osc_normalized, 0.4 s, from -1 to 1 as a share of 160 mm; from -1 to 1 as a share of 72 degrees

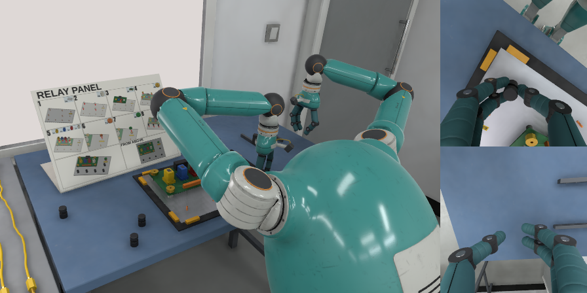R 415 -311 117, 0 1 -100, 100 -1 0, 24, tips 0 -21 145, 12 20 146, -12 20 146. L 330 -44 46, 1 -1 -100, -51 86 -1, 7, tips 0 13 145, 12 -14 147, -12 -9 146. Base. Camera -335 650 623, 70 -55 -46, -58 -81 8

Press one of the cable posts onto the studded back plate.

[0.000, 0.000, 0.000, 0.000, 0.000, 0.000, 0.62, 0.000, 0.000, 0.000, 0.000, 0.000, 0.000, 0.000, 0.000, 0.000, 0.000, 0.000, -0.055, 0.000, 0.000, 0.000, 1.00, 0.000, -0.011, -0.006, 0.000, 0.009, -0.006, 0.000, 0.014, -0.004, 0.000, 0.000, 0.000]
